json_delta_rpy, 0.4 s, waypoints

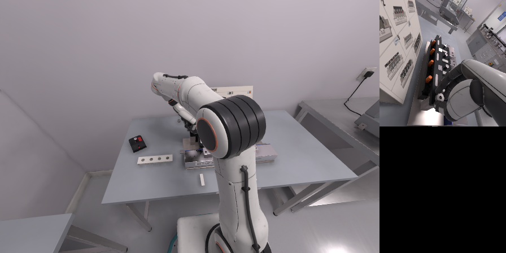R 553 78 956, 2 0 -100, -35 -94 0, 14, tips 23 47 176, 34 83 177, 8 82 176, -15 61 79, -31 59 72. Base. Head -6 42. Camera 26 149 1457, 74 -8 -67, -10 -99 0

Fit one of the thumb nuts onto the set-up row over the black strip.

{"arm": {"position": {"x": -0.9, "y": -0.1, "z": 1.0}, "rotation": {"roll": 0.2, "pitch": 0.7, "yaw": -48.8}, "grip": 0.01, "thumb": {"thumb_x": 1.9, "thumb_y": 26.4, "thumb_z": -9.1}, "index": {"index_x": -3.8, "index_y": -16.8, "index_z": -6.8}, "middle": {"middle_x": 0.3, "middle_y": -11.0, "middle_z": -5.1}, "ring": {"ring_x": 0.4, "ring_y": -0.2, "ring_z": 0.2}, "little": {"little_x": 1.0, "little_y": -0.4, "little_z": 0.8}}, "base": {"forward": 0.2, "left": 0.0, "turn_left": 0.0}}
